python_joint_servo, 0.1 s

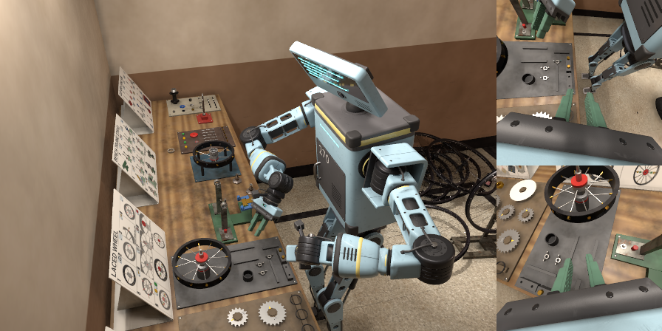R joints 75 11 -92 110 -151 81 75, 405 83 106, 57 29 -77, 46 -89 1, 26. L joints 99 83 -102 118 -57 70 -80, 307 307 178, -16 -59 -79, -96 27 -1, 23. Torso joints 516. Base. Camera 678 1125 1166, -19 -79 -58, -97 24 -1
right.servo_j([1.311, 0.185, -1.614, 1.923, -2.638, 1.405, 1.302])
right.gripper.move(0.026)
left.servo_j([1.733, 1.453, -1.782, 2.058, -1.000, 1.225, -1.404])
left.gripper.move(0.023)
torso.move(0.516)
base.move(0.000, 0.000, 0.000)

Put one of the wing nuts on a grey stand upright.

right.servo_j([1.256, 0.061, -1.661, 1.790, -2.745, 1.434, 1.428])
left.servo_j([1.731, 1.452, -1.783, 2.057, -0.999, 1.223, -1.405])
